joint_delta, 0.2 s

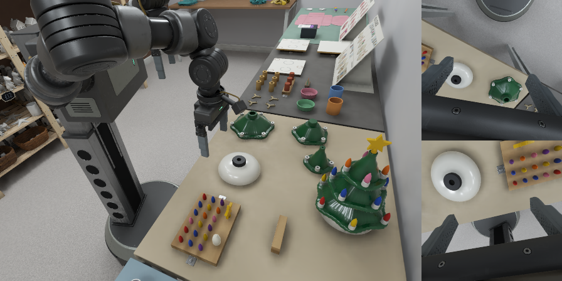R joints 124 34 -120 113 -70 22 4, 488 -261 1036, -1 0 -100, -32 -95 0, 110. L joints 135 -5 -86 111 -70 41 -145, 312 -51 1161, 0 0 -100, 0 100 0, 110. Torso joints 719. Base. Camera 583 -777 1460, -16 76 -63, 99 14 -8

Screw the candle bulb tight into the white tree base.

R496501498492501500492500 L499497494491499501492500 B509500483
